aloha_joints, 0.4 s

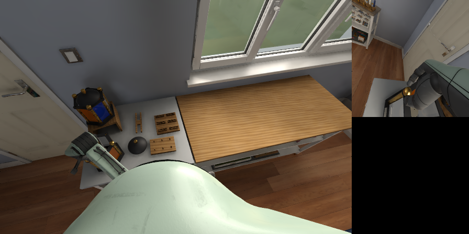R joints -43 10 110 12 -85 -17, 430 406 930, 0 0 -100, 46 89 0, 15, tips 14 32 149, 26 79 150, 8 53 84, -13 50 75. Torso joints 698. Base. Camera 101 -13 1667, 56 -10 -82, -18 -98 0
[-0.747, 0.179, 1.924, 0.204, -1.486, -0.295, 0.13, 0.014, 0.032, 0.149, 0.026, 0.079, 0.150, 0.008, 0.053, 0.084, -0.013, 0.050, 0.075, 0.698, 0.000, 0.000, 0.000]

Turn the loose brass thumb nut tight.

[-0.747, 0.179, 1.924, 0.204, -1.486, -0.295, 0.00, 0.006, 0.046, 0.149, 0.035, 0.065, 0.149, 0.008, 0.053, 0.084, -0.013, 0.050, 0.075, 0.698, 0.000, 0.000, 0.000]
